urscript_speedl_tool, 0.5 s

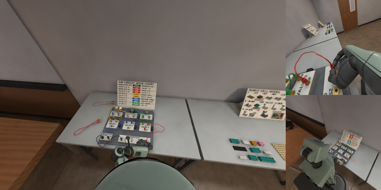R 29 839 314, 31 60 73, 90 7 -44, 1, tips 23 41 129, 26 68 130, 8 54 77, -13 51 69. Base. Head 3 44. Camera 889, 0 70 72, 100 0 0

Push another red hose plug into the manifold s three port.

speedl(in_tool([-0.012, 0.002, 0.010, 0.00, 0.00, 0.00]), a=5)
rq_move(255)
set_thumb([0.001, 0.000, -0.004])
set_index([0.000, 0.000, 0.000])
set_middle([0.000, 0.000, 0.000])
set_ring([0.000, 0.000, 0.000])
set_base([0.000, 0.000, 0.000])
set_head([0.00, 0.00])
